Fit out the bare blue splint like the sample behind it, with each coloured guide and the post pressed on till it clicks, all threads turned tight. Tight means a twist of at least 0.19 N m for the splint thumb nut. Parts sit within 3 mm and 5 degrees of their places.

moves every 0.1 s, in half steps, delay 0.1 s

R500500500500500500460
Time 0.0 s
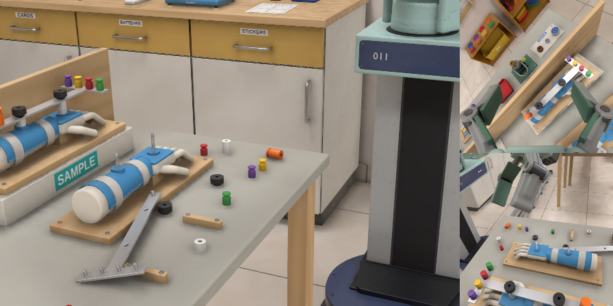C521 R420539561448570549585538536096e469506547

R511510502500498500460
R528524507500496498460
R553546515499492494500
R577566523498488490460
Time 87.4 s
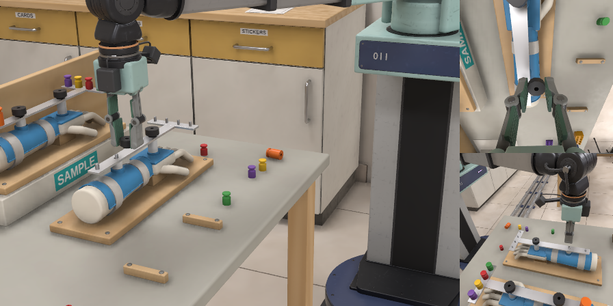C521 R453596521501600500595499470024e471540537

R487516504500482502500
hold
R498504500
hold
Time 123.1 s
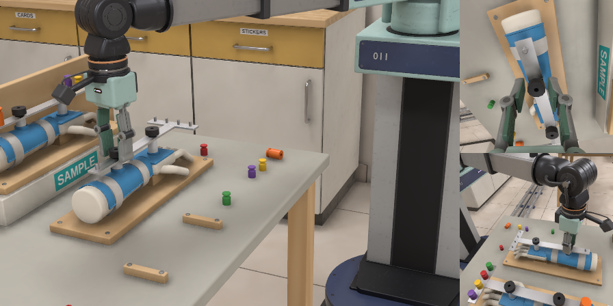C521 R450602522500600500422500563034e470546537

R500500500500390500500
R500500500500366500500
R500500500500358500500
R500500500500356500500
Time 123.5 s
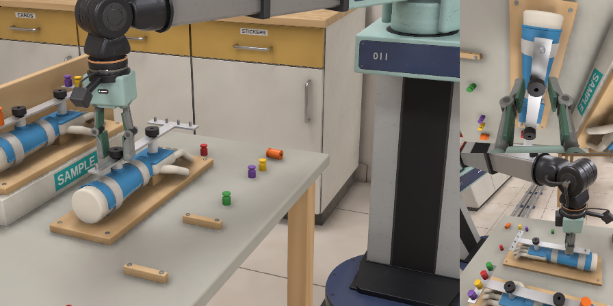C521 R450602522500600500400500509034e470546537

R500500500500354500500
R500500500500354500500
R500500500500354500500
R500500500500354500500
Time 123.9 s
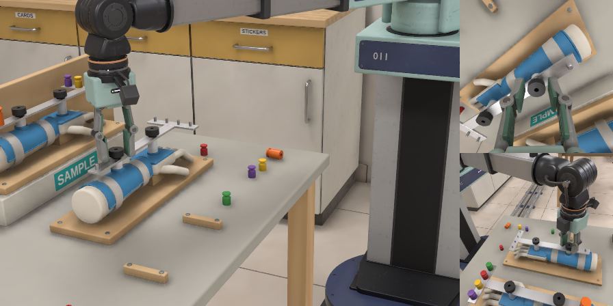C521 R450602522500600500425500433034e470546537

R500500500500354500500
R500500500500354500500
R500500500500354500500
R500500500500354500500
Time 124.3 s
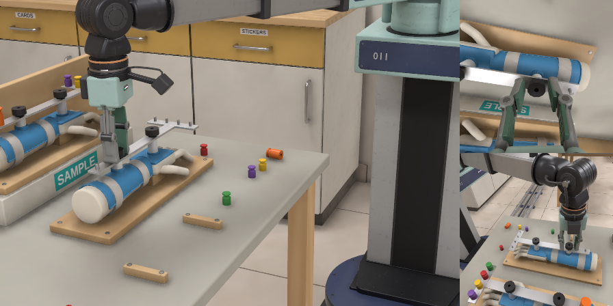C521 R450602522500600500498500400034e470546537

R500500500500354500500
R500500500500354500500
R500500500500354500500
R500500500500354500500
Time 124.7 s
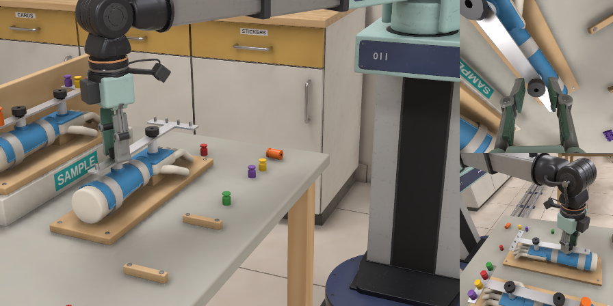C521 R450602522500600500572500431034e470546537

R500500500500354500500
R500500500500354500500
R500500500500354500500
R500500500500354500500
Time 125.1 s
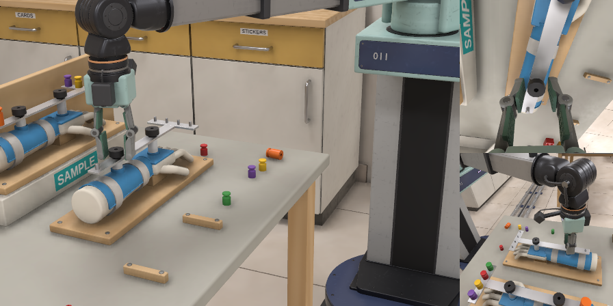C521 R450602522500600500600500506034e470546537

R500500500500354500500
R500500500500354500500
R500500500500354500500
R500500500500354500500
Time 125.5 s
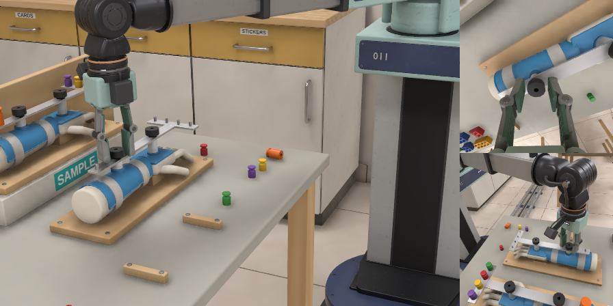C521 R450602522500600500564500577034e470546537

R500500500500354500500
R500500500500354500500
R500500500500378500500
R500500500500422500500
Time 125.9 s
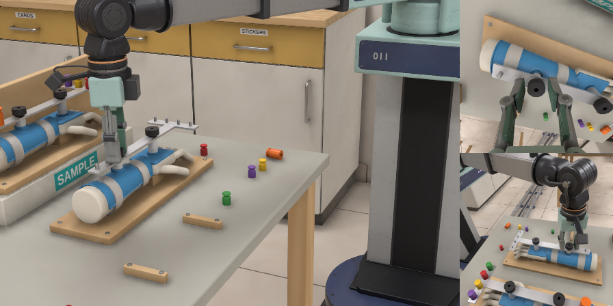C521 R450602522500600500487500599034e470546537

hold
hold
R500500500498498500466
hold
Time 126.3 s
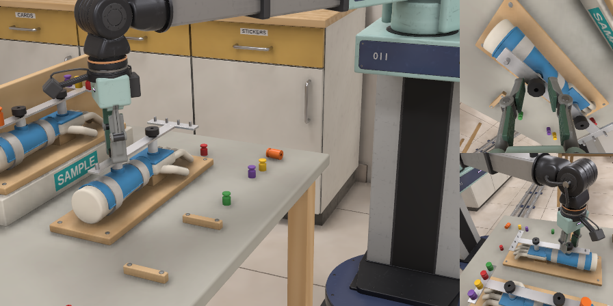C521 R450602522500600500464500593034e470546537

hold
R500500500500500500500
hold
hold
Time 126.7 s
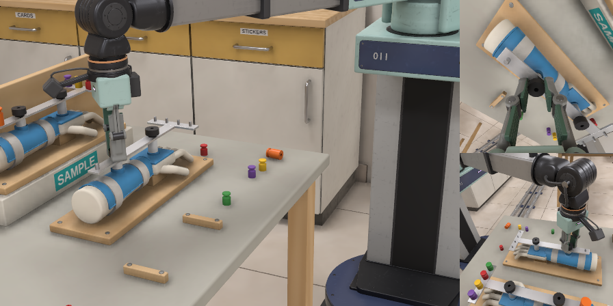C521 R450602522500600500464500593023e470546537

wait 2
R500502500500544500500
R500502500500590500500
R500502500502626500500
R500502500502640500500
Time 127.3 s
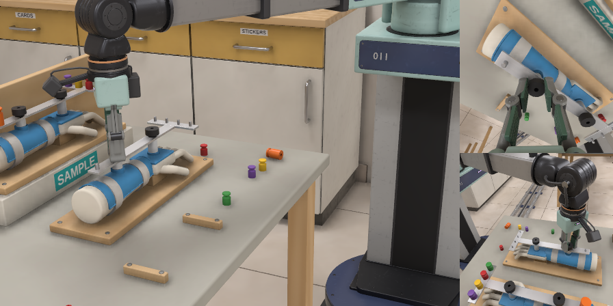C521 R450602522500600500491500600023e470546537

R500502500500644500500
R500502500500646500500
R500502500500646500500
R500502500500644500500
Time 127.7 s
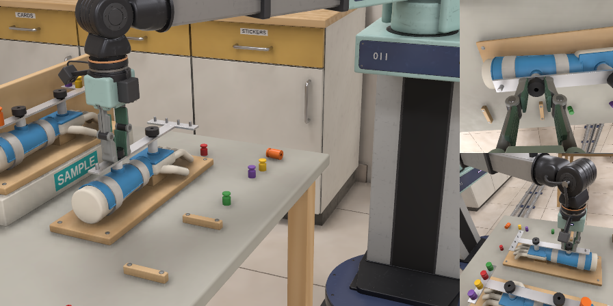C521 R450602522500600500566500575023e470546537

R500502500500644500500
R500502500500646500500
R500502500500646500500
R500502500500646500500
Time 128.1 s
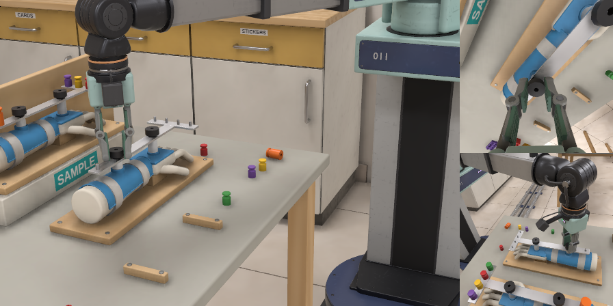C521 R450602522500600500600500504023e470546537

R500502500500644500500
R500502500500644500500
R500502500500644500500
R500502500500646500500
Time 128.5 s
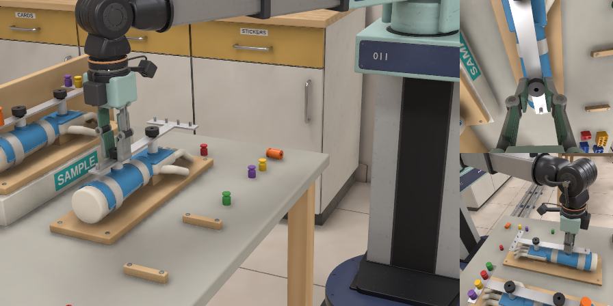C521 R450602522500600500572500430023e470546537

R500502500500646500500
R500502500500646500500
R500502500500646500500
R500502500500642500500
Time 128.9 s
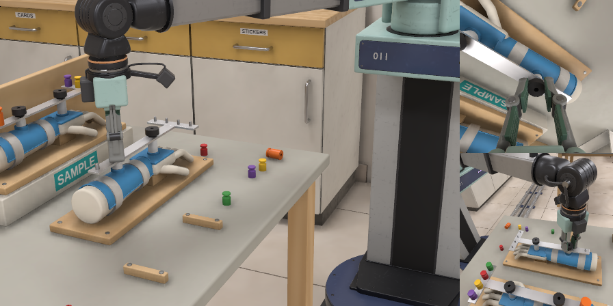C521 R450602522500600500498500400023e470546537

R500502500500622500500
R500502500500600500500
R500502500500582500500
R500502500500576500500
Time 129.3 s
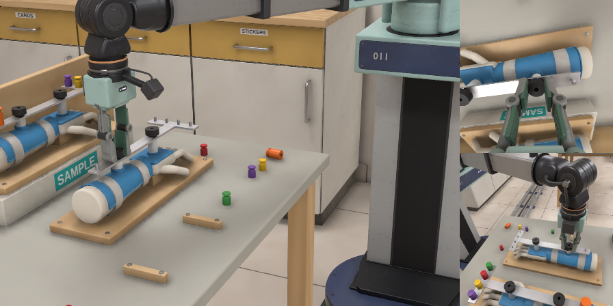C521 R450602522500600500437500423023e470546537

R500502500500572500500
R500502500500568500500
R500502500500550500500
R500502500500530500500
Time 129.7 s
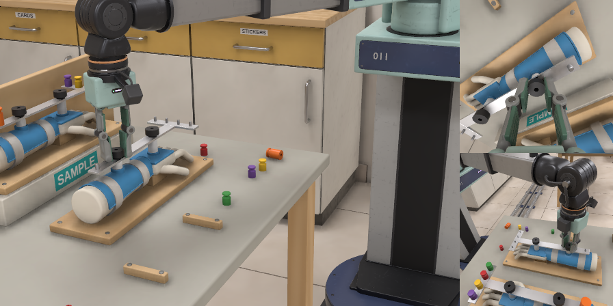C521 R450602522500600500412500452023e470546537

hold
hold
R500500500500498500500
hold
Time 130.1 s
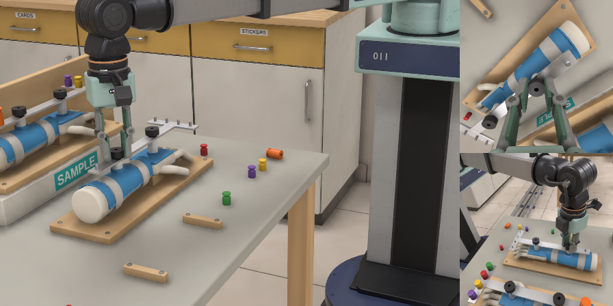C521 R450602522500600500409500459023e470546537

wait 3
R500500500500516500500
R500500500500534500500
R500500500500550500500
R500500500500558500500
R500500500500560500500
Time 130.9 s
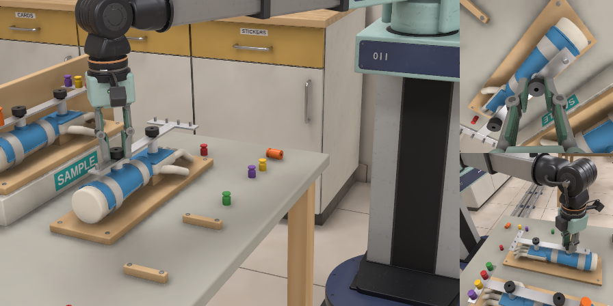C521 R450602522500600500403500474023e470546537

R500500500500558500500
R500500500500542500500
R500500500500526500500
hold
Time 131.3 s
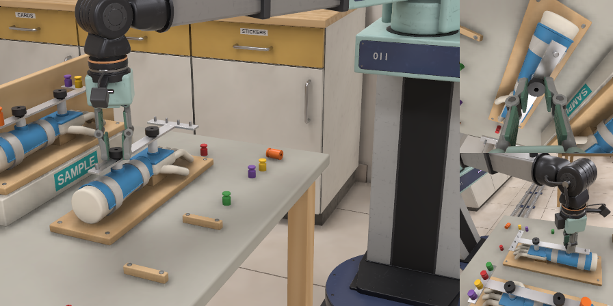C521 R450602522500600500400500500023e470546537

hold
hold
hold
R500500500500504500513
hold
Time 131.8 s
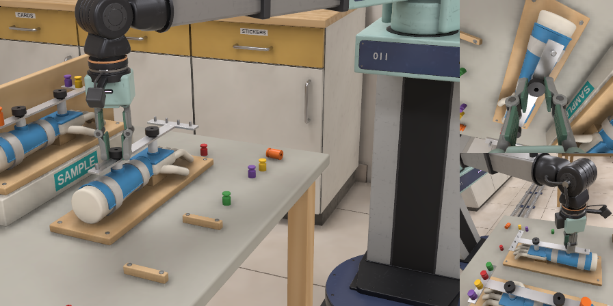C521 R450602522500600500400500503023e470546537

hold
hold
hold
hold
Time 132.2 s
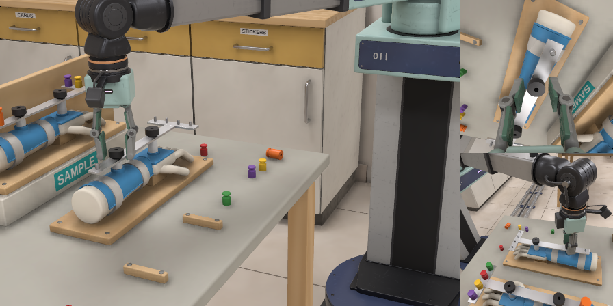C521 R450602522500600500400500505036e470546537

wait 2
R500484500
R502464502
R514432512494494501500
R533414527486484500500
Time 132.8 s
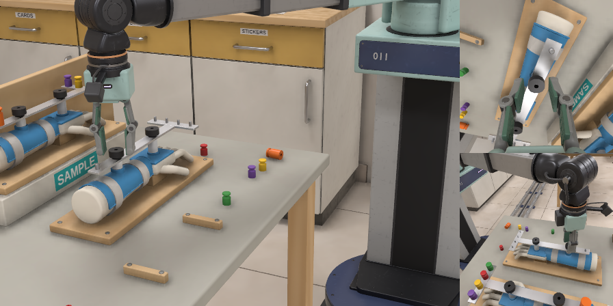C521 R451598522500600499400500504036e470542538

R564434550473472499500
R590472571465464498496
R606512583457454496500
R615534587452448492500
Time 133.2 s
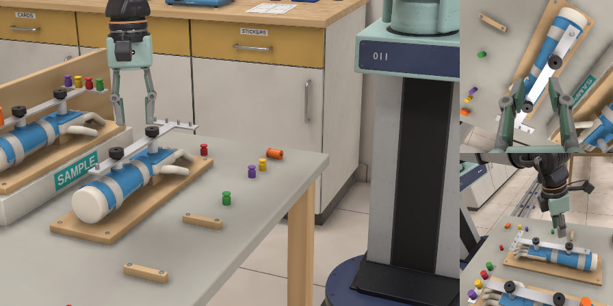C521 R463591532503598483401500486036e481537556

R615542587447442487500
R615546587446440481500
R617546587447438475500
R617544589448438471500
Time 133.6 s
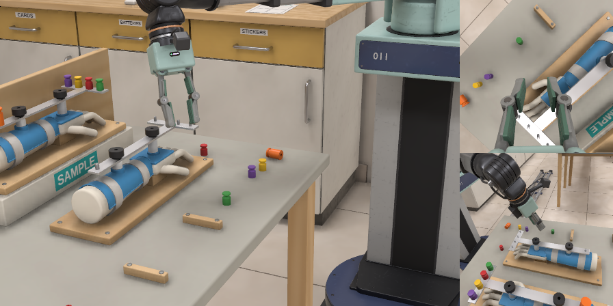C521 R482598547522588459411501454032e491548582

R618540591452438468500
R618538593456442467500
R618538593463446466500
R616542591470452467500
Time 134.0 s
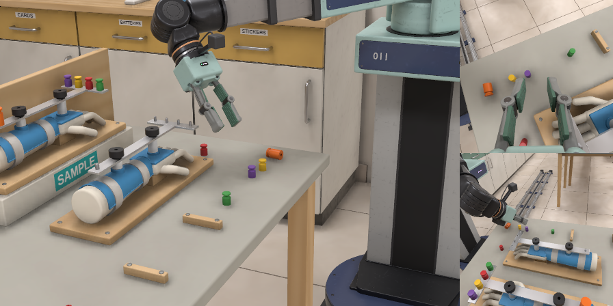C521 R501605562552569450431500428032e494562600

R607546587479462473500
R593550577486472480500
R569546555
R540540533
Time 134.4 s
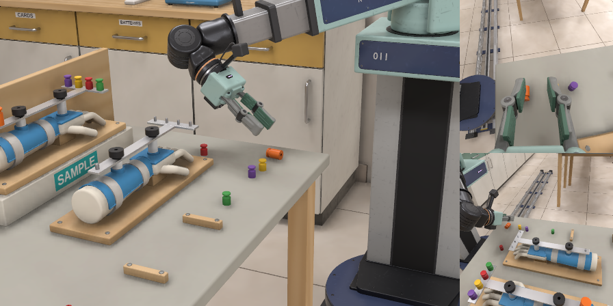C521 R516612575569557454445499417032e500575609

R519526517
hold
R502506502
hold
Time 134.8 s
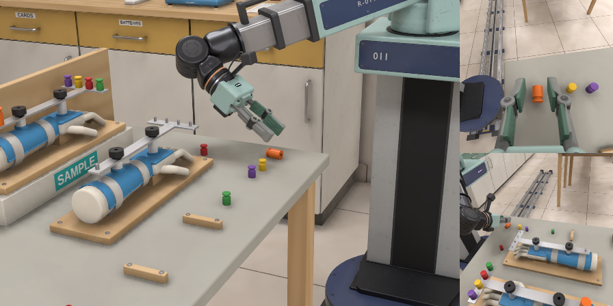C521 R519615577569556455446500416032e502577611

hold
hold
R502512498500500498500
R503526495
R503540495
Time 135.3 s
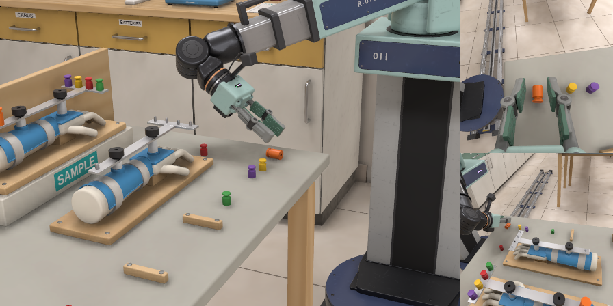C521 R519616577570556455446500416032e502579610

R504546497
R502540498
R500534500
R500522500
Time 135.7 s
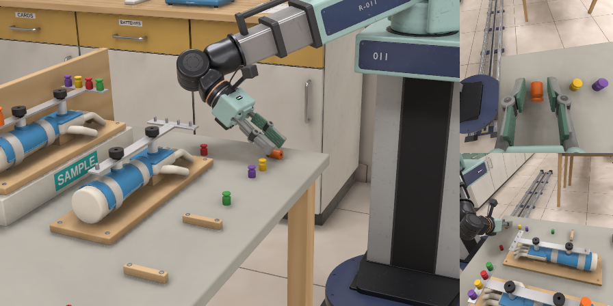C521 R519623576570555455446500416032e502585610

R498514500
hold
hold
hold
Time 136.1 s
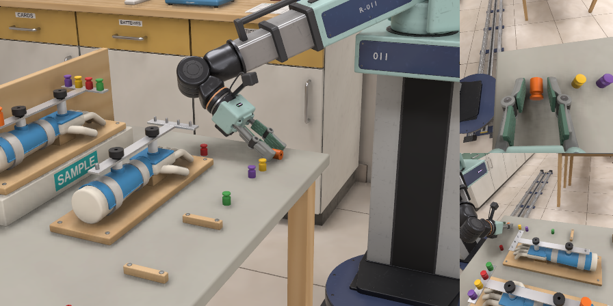C521 R519626576570556455446500416032e502586610

R500500500500502500468
hold
hold
hold
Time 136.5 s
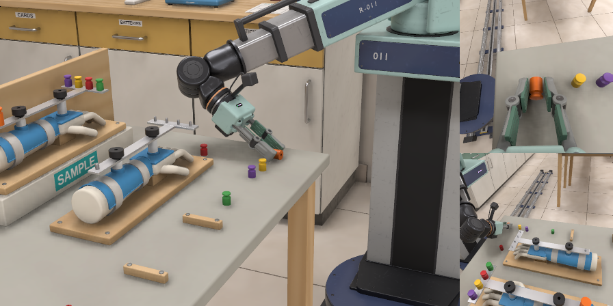C521 R519626576570556455445500416019e502586610

hold
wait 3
R500484500
R497466496
R483446485501496504500
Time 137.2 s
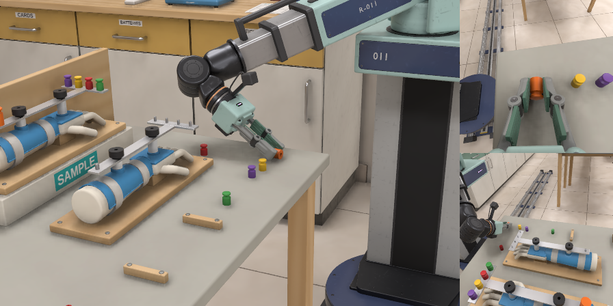C521 R519624576570556455445500416019e502585610

R466432469503490508500
R440430450509474519500
R419434435515458530500
R405442425520442545500
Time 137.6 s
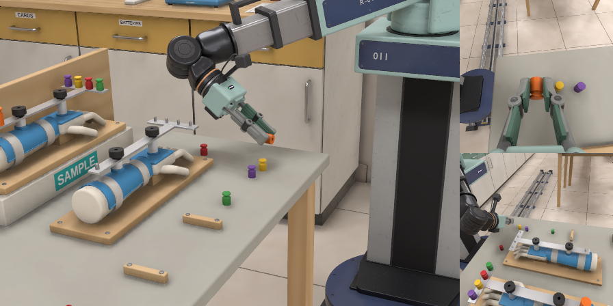C521 R511613570569564465456500410019e495572599

R401448422520432555500
R403450424515426562500
R408454427508422568500
R410458431500420569500
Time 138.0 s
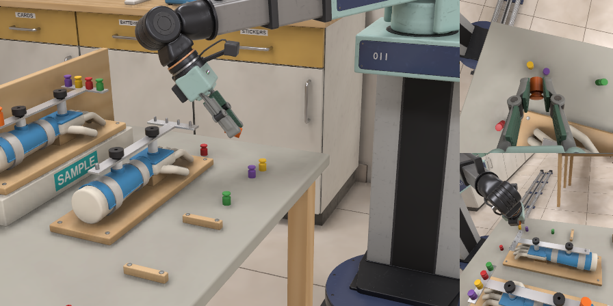C521 R496605557551586497494499400019e488555572

R413460432494420570500
R415464432486420568500
R415466432477420567500
R412468430469420564500
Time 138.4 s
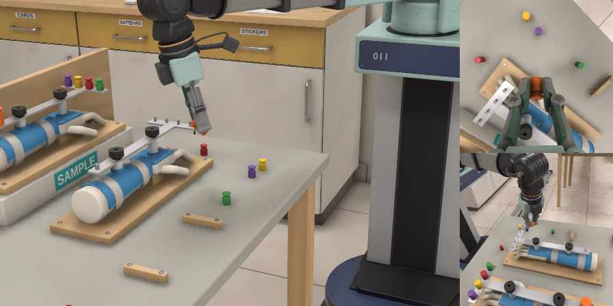C521 R482598545514599505539499408019e493543558

R412472426462420562500
R407474421455422557500
R403480414450422552500
R396486409447426544500
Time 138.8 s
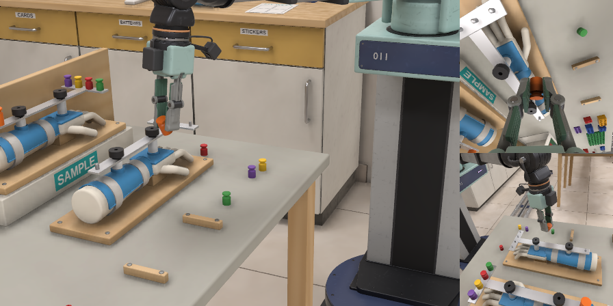C521 R467594532485597481576499435019e495540558

R392492406447432536500
R394502409456446524500
R404512420466460516500
R431522441
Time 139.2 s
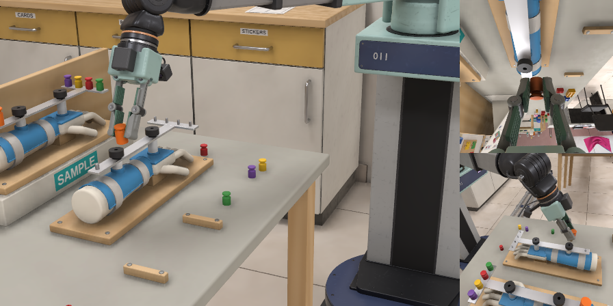C521 R451593517482586452594500465019e481545558

R457526463489490504500
R478518481
R491510494
hold
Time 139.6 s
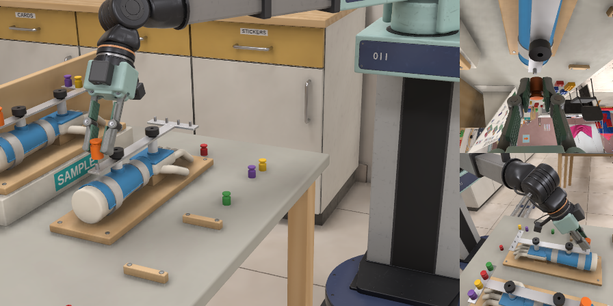C521 R445596512483583447595500469019e475549556

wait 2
R500502502
R500506502
R498510502
R498514502
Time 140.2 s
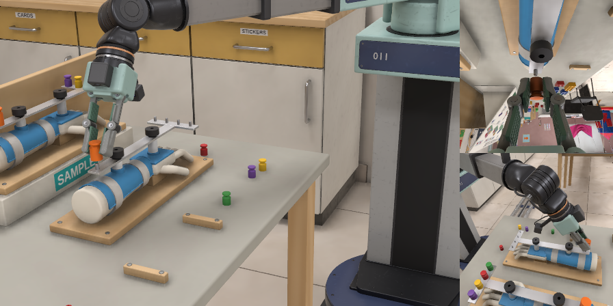C521 R445597512483583447595500469019e475550556

R498514500
R500514500
R500514500
R500516500
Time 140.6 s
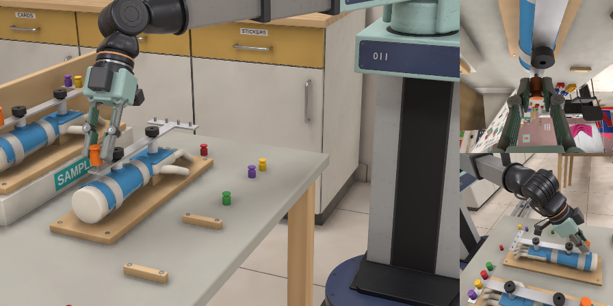C521 R445599512483583447595500469019e475552556

R500518500
R500516502
R500516502
R500520502
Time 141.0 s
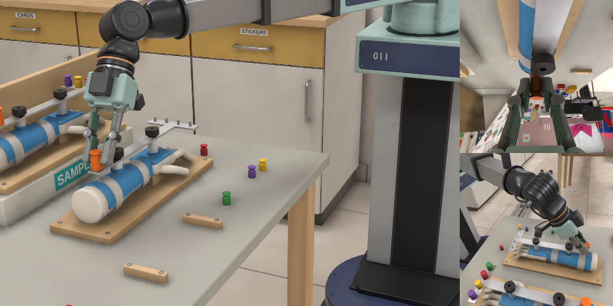C521 R445601512482583446595500469019e475554556

R500526500
R500528502
R500534502
R498504498500500500500
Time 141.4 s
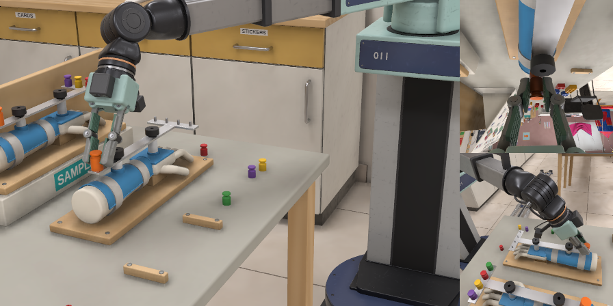C521 R445601512482582445595500469019e475555557

R498504500504500497500
hold
hold
hold
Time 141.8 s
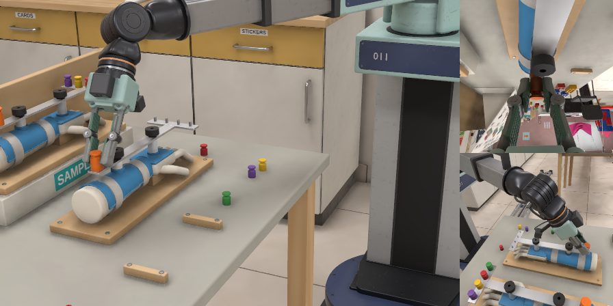C521 R445601512482582446595500469019e476554557

hold
hold
R500502502504500497500
R500500502
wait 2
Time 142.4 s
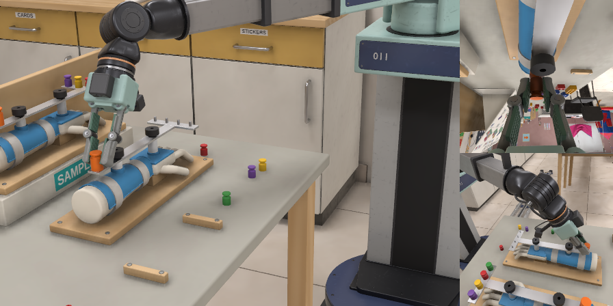C521 R445601512482583447595500469019e476553556

R500500502502500500511
hold
hold
R500500500500500498500
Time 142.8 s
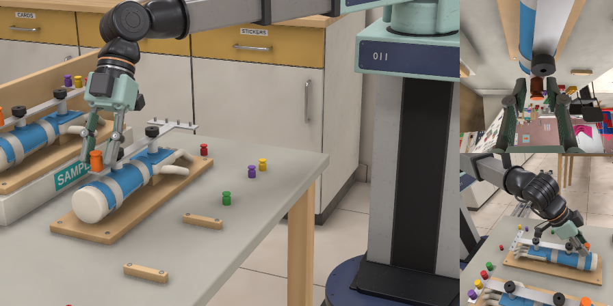C521 R445601512482583447595500469030e476553556

hold
hold
hold
R501484508
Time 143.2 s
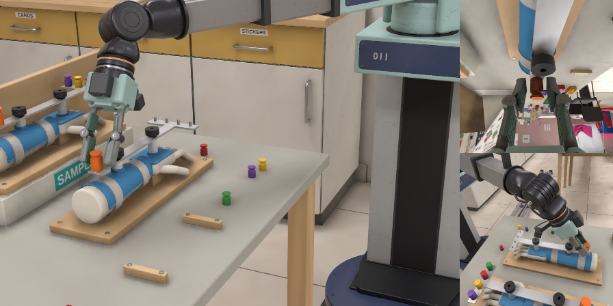C521 R445601512483583447595500469030e475553556

R507468517
R518448531502494500500
R534440545508484499500
R567462555520460496500
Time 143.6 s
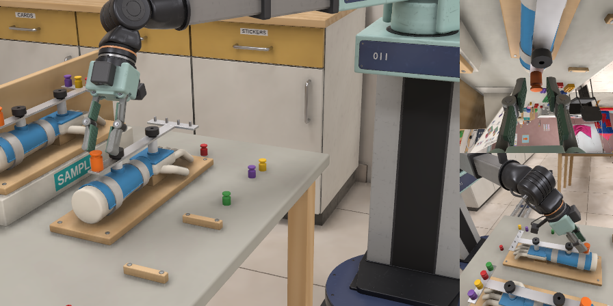C521 R447594516485584448596500472030e477547560

R594492560532436496497
R608518560540418497500
R606528556545408500500
R597530554548402506500
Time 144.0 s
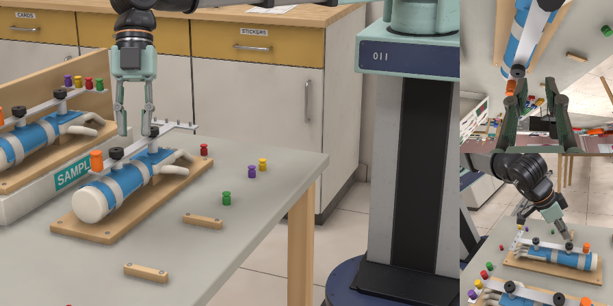C521 R463595526503593463599501511027e482543561

R590528549547400514500
R584526548546400520500
R581524546543400525500
R579524545538402532500
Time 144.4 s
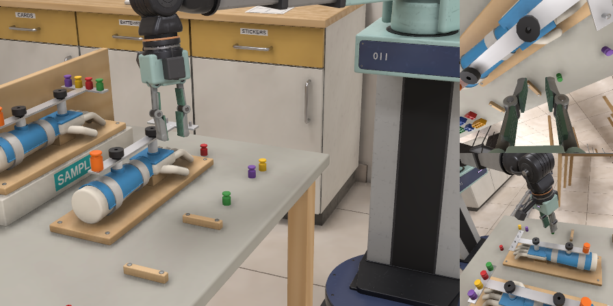C521 R477599534506599491578501563027e493543555

R579524545533402537500
R581524544525402540500
R583524546522402543500
R590528547514402546500
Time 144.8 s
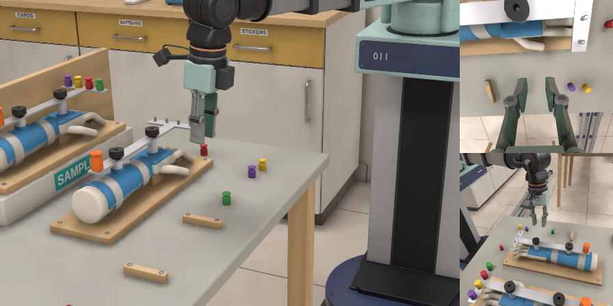C521 R490603542484599504533501595027e517547557

R596532550508404547500
R599542552503416542500
R592548549500434533500
R567548535497460519500
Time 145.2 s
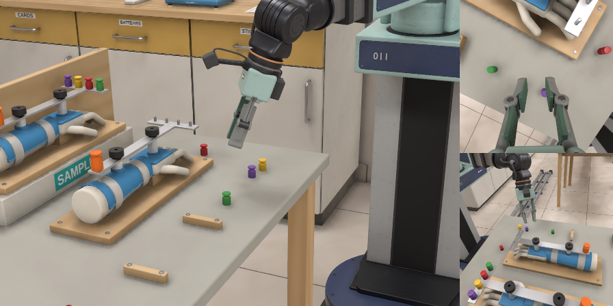C521 R505610551460592494484500599027e544556573

R538542520497480509500
R516528507
hold
R502506502
